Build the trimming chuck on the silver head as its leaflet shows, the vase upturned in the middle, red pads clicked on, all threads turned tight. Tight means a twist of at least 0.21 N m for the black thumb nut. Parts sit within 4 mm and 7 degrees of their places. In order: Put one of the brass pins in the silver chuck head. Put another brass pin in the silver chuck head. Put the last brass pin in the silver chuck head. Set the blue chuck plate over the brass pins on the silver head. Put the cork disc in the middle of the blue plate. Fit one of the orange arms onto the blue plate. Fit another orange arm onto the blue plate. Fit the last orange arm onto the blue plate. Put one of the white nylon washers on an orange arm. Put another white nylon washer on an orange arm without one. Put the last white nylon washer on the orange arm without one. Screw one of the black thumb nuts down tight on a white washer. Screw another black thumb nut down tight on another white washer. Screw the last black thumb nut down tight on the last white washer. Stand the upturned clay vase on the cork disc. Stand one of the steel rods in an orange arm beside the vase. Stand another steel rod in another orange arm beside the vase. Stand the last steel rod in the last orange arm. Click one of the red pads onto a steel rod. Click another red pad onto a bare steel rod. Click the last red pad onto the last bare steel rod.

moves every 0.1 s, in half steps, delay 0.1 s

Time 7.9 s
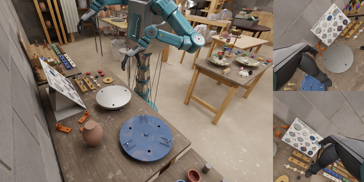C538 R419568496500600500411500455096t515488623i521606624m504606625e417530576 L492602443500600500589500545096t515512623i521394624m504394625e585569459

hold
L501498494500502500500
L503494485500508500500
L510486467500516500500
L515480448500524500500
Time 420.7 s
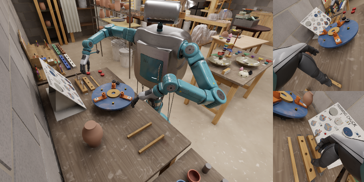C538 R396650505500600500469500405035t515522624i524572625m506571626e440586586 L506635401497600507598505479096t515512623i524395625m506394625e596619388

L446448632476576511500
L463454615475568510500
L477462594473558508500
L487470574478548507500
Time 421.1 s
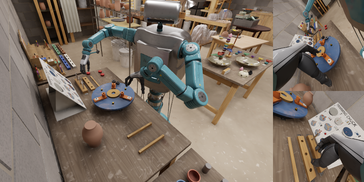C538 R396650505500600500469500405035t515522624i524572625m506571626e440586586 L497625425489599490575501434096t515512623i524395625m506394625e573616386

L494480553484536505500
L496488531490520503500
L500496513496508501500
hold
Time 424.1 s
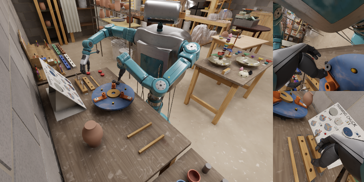C538 R396650505500600500469500405035t515522624i524572625m506571626e440586586 L469640472467595499491496400055t515488625i524418625m506418626e533616408

hold
hold
L497508500499500498500t500495500i500505500m500505500
L492516499
L487526500498500497500i500505500m500505500e494494502
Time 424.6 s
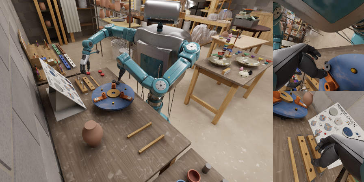C538 R396650505500600500469500405035t515522624i524572625m506571626e440586586 L469641472468595499491496400051t515486625i524420625m506420626e533617408

L486534501t500496500i500505500m500505500e492484496
L484536500t500495500i500505500m500505500e494482492
L488536497500500500500i500505500m500505500e495486494
L490526497t500495500i500505500m500505500e496488495
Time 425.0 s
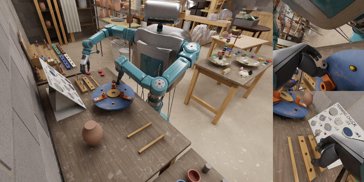C538 R396650505500600500469500405035t515522624i524572625m506571626e440586586 L466648472469595498491495401039t515481625i524427625m506427626e531614407

L494516499t500495500i500505500m500505500e498490497
L497508500t500494500i500505500m500505500
Lt500494500i500505500m500506500
Lt500494500i500506500m500506500
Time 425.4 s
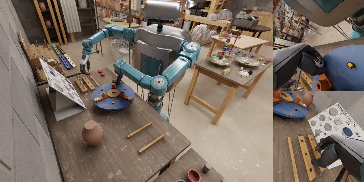C538 R396650505500600500469500405035t515522624i524572625m506571626e440586586 L465652471469595498491495401027t515475625i524433626m506433626e531613407

Lt500499500i500501500m500506500
Lt501495499i499502499m500501499
Lt501490497i499504499m500503498
Lt501487497i499505499
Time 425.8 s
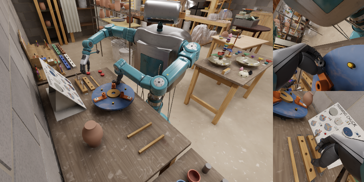C538 R396650505500600500469500405035t515522624i524572625m506571626e440586586 L465652471469595498491495401024t515474625i524434626m506436626e531613407

Lt501489497m500504498
L500498500i499507498m500505498
L503492500
L506484501
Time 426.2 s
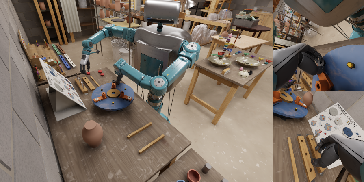C538 R396650505500600500469500405035t515522624i524572625m506571626e440586586 L465651471469595498491495401022t515472624i524434626m506436625e531612407

L508472501
L511464501
L511468501
L507478499
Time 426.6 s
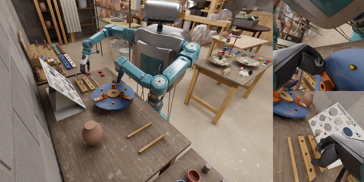C538 R396650505500600500469500405035t515522624i524572625m506571626e440586586 L467645472469595498491495401022t515473624i524434626m506436625e531610405

L505488496499496498500
L503496495500490497500
L506498488500482497500
L509496483500474497500
